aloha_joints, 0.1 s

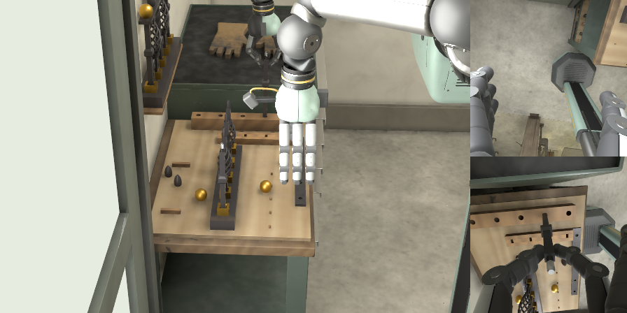R joints 115 69 -130 100 -75 8 -59, 458 -460 1090, -5 1 -100, -100 3 5, 5, tips 0 -12 144, 23 90 139, 0 11 146, -23 91 138. L joints 154 58 -142 127 -78 28 -123, 409 337 1269, 0 0 -100, 0 -100 0, 126, tips 0 76 145, 23 -74 147, 0 -74 147, -23 -74 147. Torso joints 922. Base. Camera 479 1578 2025, 3 -85 -52, -100 -3 -1
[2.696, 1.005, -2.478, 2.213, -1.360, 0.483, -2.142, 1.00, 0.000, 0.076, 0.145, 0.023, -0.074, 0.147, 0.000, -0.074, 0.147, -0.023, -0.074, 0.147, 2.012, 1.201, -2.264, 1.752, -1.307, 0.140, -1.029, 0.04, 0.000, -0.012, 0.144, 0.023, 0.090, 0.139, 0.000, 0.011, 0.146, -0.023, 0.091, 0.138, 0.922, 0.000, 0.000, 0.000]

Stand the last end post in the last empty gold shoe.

[2.695, 1.005, -2.478, 2.212, -1.360, 0.482, -2.143, 1.00, 0.000, 0.076, 0.145, 0.023, -0.074, 0.147, 0.000, -0.074, 0.147, -0.023, -0.074, 0.147, 2.072, 1.198, -2.225, 1.767, -1.397, 0.174, -1.017, 0.00, 0.000, 0.012, 0.131, 0.023, 0.086, 0.141, 0.000, -0.025, 0.123, -0.023, 0.084, 0.142, 0.922, 0.000, 0.000, 0.000]
